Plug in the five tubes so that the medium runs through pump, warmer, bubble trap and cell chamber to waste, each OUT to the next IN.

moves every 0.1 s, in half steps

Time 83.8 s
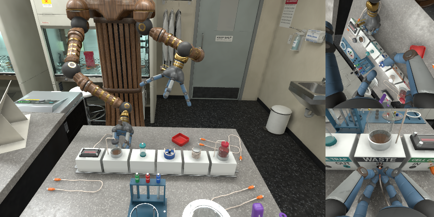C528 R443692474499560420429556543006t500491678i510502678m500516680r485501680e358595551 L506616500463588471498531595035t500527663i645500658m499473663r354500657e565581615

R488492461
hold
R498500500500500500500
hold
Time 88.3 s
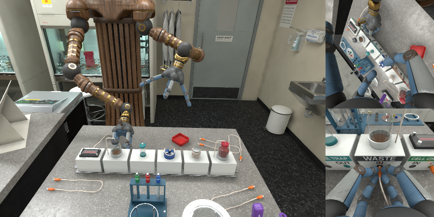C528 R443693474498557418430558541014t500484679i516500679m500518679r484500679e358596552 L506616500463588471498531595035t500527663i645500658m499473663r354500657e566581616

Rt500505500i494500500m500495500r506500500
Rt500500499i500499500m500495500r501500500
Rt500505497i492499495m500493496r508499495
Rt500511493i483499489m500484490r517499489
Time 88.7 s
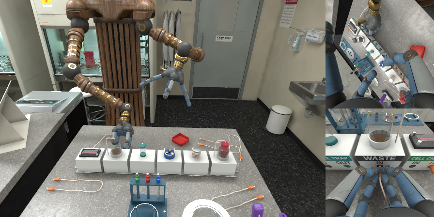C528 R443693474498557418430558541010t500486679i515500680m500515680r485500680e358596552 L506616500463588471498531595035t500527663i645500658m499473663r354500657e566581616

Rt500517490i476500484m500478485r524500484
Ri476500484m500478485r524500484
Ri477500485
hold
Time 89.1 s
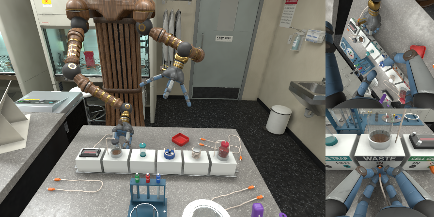C528 R443693474498557418430558541007t500488678i513500678m500514678r487500678e358596552 L506616500463588471498531595035t500527663i645500658m499473663r354500657e566581616

R496498500t500520487i471500480m500472481r529500480
R496498496t500524484i466500475m500467476r534500475
R496496492i466500474m500467475r535499474
R493496486
R493496482t500523484r535499474
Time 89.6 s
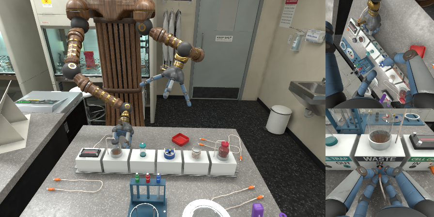C528 R443692474499557418430558541005t500489678i512501678m500514678r487501678e358596552 L506616500463588471498531595035t500527663i645500658m499473663r354500657e566581616

R493494478
R491494477t500519487i471499480m501471480r530499479
R490494473t500516490i476499484m501476484r525499483
R490494471498502498500t500512493i482499489m501481489r520499488
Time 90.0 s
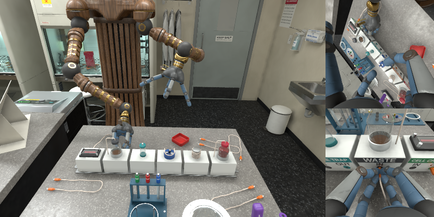C528 R443692473499558418430558542006t500489677i511501678m499515678r486502679e358595552 L506616500463588471498531595035t500527663i645500658m499473663r354500657e566581616

R490494473t500508496i487499493m501487492r514498492
Rt500503499i494498497m501492496r509498496
hold
hold
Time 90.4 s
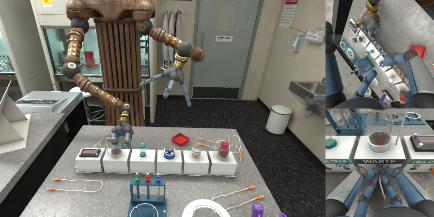C528 R443692472499558419430558542007t500489678i511502678m498516679r484502680e357595552 L506616500463588471498531595035t500527663i645500658m499473663r354500657e566581616

R489494477t500504498i493498496m502490495r511498494
R488494475t500505497i492498495m502489494r513498493
Ri491498495m503487494r514497493
R491496477t500506497i490498495m503486493r516497492
R493498488t500506496i490498494m503485492r517497491
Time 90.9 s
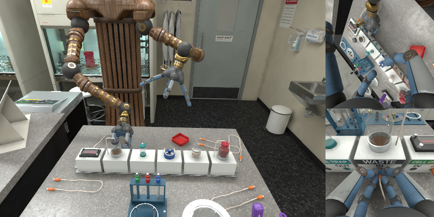C528 R443692472499558419430558542007t500490677i510502677m497517679r483503679e357595552 L506616500463588471498531595035t500527663i645500658m499473663r354500657e566581615

R494500500t500507496i488498494m503484492r518497491
R497502508t500507496i489498494r517498491
R499500512t500503498i495499497m502492496r511498495
R499500512t500505497i494500496m502491495r511499494
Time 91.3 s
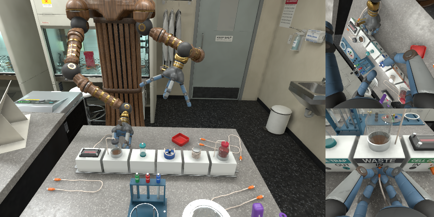C528 R442692473499557418430558542007t500488678i511500678m499515678r484501679e357596552 L506617499463588471498531595035t500527663i645500658m499473663r354500657e565581615

Rt500506496i492500495m501490494r513500493
hold
Rt500509495i490501494m500489494r515500492
R498498502500500500500i489501493m500488493r516500491
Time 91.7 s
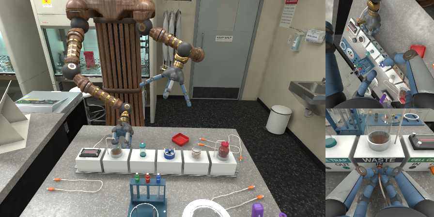C528 R442692473498557418430559542006t500488678i511499677m501513678r485500679e357596552 L506616500463588471498531595035t500527663i645500658m499473663r354500657e566581616

Rt500510495i487501493m499487493r517500491
Ri486500492m499486492r518500490
R498498504t500511494i486500491m499485491r519500489
R498498502t500512493i484500490m499483490r520500488
Rm499482489r521500487
Rt500513492i483500489m499481488r522500486
Rt500514492i482500488m499480488r524500485
Rt500514491i481500487m499479487r524500484
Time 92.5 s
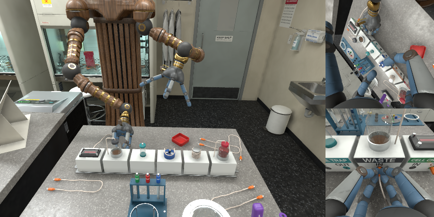C528 R442692473498557418430559542005t500489678i510500677m501513678r485500679e358596552 L506616500463588471498531595035t500527663i645500658m499473663r354500657e566581616

R498498504t500511493i484500490m499483489r521500487 L492496504500496498500
R499500508t500501497i497500496m499495495r508500493 L484492507500490496500
R499500510t500490500i511500501m499508500r494500498 L479490509498484494500
Rt500487501i514501502m499512502r490500500 L475488510498478492500
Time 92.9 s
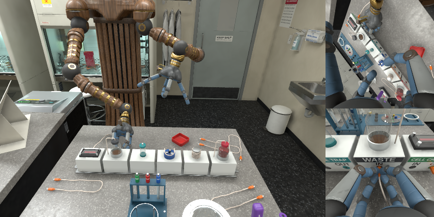C528 R443693474498557418430559542012t500483677i514499676m501515676r484499677e358596552 L503615500469589467490532594035t500527663i645500658m499473663r354500657e566581616

Rt500487502i515501503m499513503r489501501 L473488510497474490500
Rt500494501i509501502m500508502r493501502 L473490510495470488500
R498488506i503500500m500502500 L473490510495470490500
R499474518t500501500 L473488510494472492500e495496482
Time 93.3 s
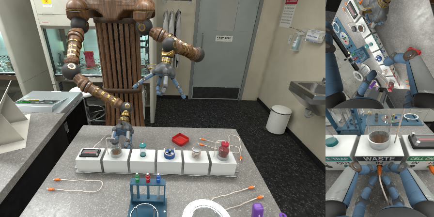C528 R443692475498557418430559542032t500474679i526500679m500525679r475500679e357596552 L499613502482590460474535590035t500527663i645500658m499473663r354500657e565580614

R496458532500502498500i499500500 L475490510494474492500e495494480
R491444543500504492500 L476490507496478492500
R479440547497508484500 L478490507496484494500
R465442548495514476500r501500500 L480492507496488496500
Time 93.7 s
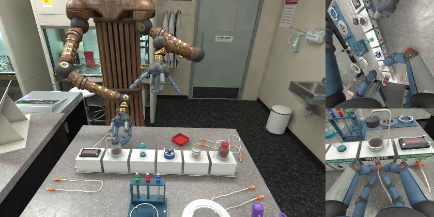C528 R440679484500556417438565544030t500475679i525500679m500525679r475500679e348594550 L494611503495588453460541582035t500527663i645500658m499473663r354500657e564580610

R457452543494516472500 L486496507
R452462537494518470500
R452468533496518470500 L498498502500500500500
R454470533496516470500
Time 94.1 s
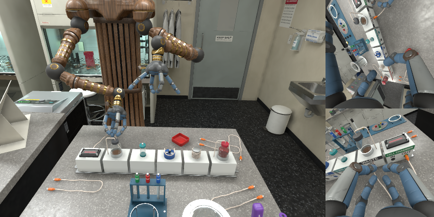C528 R430671492502554416460578549030t500475679i525500679m500525679r475500679e332597553 L493611503496588453459542581035t500527663i645500658m499473663r354500657e564580609

R454472531494516470500
R454472529494516470500
R456472529496516470500
R456472531496516470500
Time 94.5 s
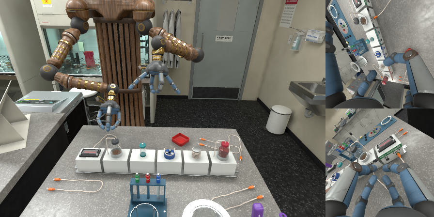C528 R420665499504551414484585550030t500475679i525500679m500525679r475500679e318602559 L493611503496588453459542581035t500527663i645500658m499473663r354500657e564580609

R456474533494516468500
R454472531494514468500
R452470531496514470500
R450468533498512472500
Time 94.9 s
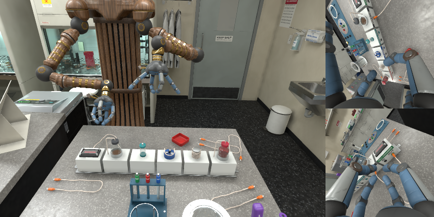C528 R410658505506547412510587548030t500475679i525500679m500525679r475500679e305606569 L493611503496588453459542581035t500527663i645500658m499473663r354500657e564580609

R452470533499510476500
R456472529497510480500
R463478524497508484500
R473482520497506490500
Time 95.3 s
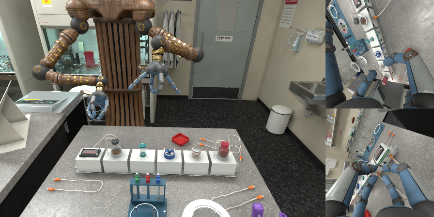C528 R401653511507545411526585545030t500475679i525500679m500525679r475500679e294607577 L493611503496588453459542581035t500527663i645500658m499473663r354500657e564580609

R483488513500504494500
hold
hold
hold
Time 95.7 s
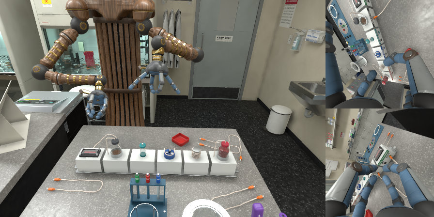C528 R400652512507545411528585545030t500475679i525500679m500525679r475500679e292607578 L493611503496588453459542581035t500527663i645500658m499473663r354500657e564580609

hold
B500500499
B502501492
B506502480
R496500500 B510502466
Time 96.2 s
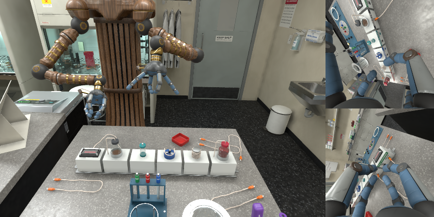C528 R396651512504545411529585544030t500475679i525500679m500525679r475500679e290607580 L489611500495588453461542582035t500527663i645500658m499473663r354500657e562580603

B513503455
B516504445
B519504436
B520504430
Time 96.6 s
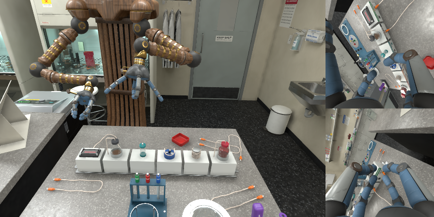C528 R372652508490545411536585539030t500475679i525500679m500525679r475500679e278607594 L461611481487588455475541588035t500527663i645500658m499473663r354500657e551580571

B520504428
B521504428
B520504429
B519504434
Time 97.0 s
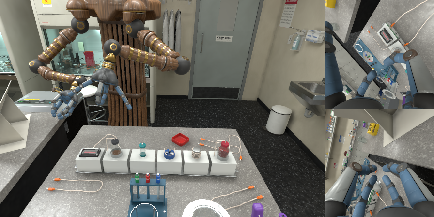C528 R339652510470545416544585530030t500475679i525500679m500525679r475500679e267607615 L420611464478588459495541591035t500527663i645500658m499473663r354500657e528580533

B517504441
B514504450
B510503461
B507502474
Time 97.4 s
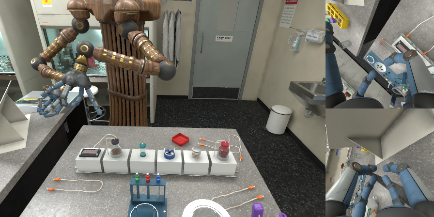C528 R316652516458545421548585523030t500475679i525500679m500525679r475500679e262607631 L390611458472588463510541591035t500527663i645500658m499473663r354500657e507580509

B503501488
hold
hold
hold
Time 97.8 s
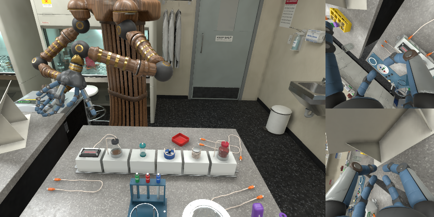C528 R314652518456545422548585522030t500475679i525500679m500525679r475500679e261607633 L386611458471588463512542590035t500527663i645500658m499473663r354500657e504580506

hold
hold
hold
hold
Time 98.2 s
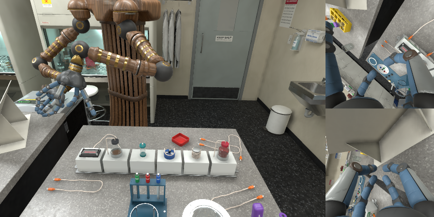C528 R314652518456545422548585522030t500475679i525500679m500525679r475500679e261607633 L386611458471588463512542590035t500527663i645500658m499473663r354500657e504580506

hold
L495508488502500498500
L486520471504500498500
L479532453506500496500
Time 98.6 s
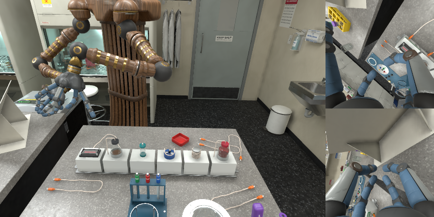C528 R314652518456545422548585522030t500475679i525500679m500525679r475500679e261607633 L385614455471589465512540591035t500527663i645500658m499473663r354500657e501580505

L474540441509500491500e454492467
L472550438511498489500e441488462
L472560438513498489500e436492464
L476568441515498487500e430496466
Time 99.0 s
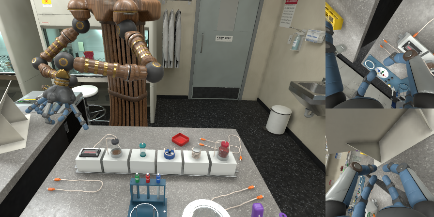C528 R314652518456545422548585522030t500475679i525500679m500525679r475500679e261607633 L380624443477593472514531594035t500527663i645500658m499473663r354500657e490578497

L479574449517498487500e426500469
L481580459515498487500e426504475
L486586467515498487500e429508480
L491590479515498487500e429514484
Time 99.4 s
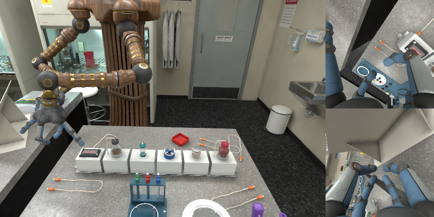C528 R314652518456545422548585522030t500475679i525500679m500525679r475500679e261607633 L375644431489599487515515598035t500527663i645500658m499473663r354500657e475579492

L493594488515498487500e431520490
L496594494511498487500e434524496
L496594500509500489500e440526502
L498594504508500494500e448530505
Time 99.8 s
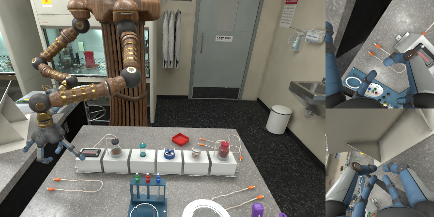C528 R314652518456545422548585522030t500475679i525500679m500525679r475500679e261607633 L375663429497600497515503599035t500527663i645500658m499473663r354500657e461584491

L500594504504498496500e457534511
L500592504e461536514
L500586502e465534514
L500574502e469528514
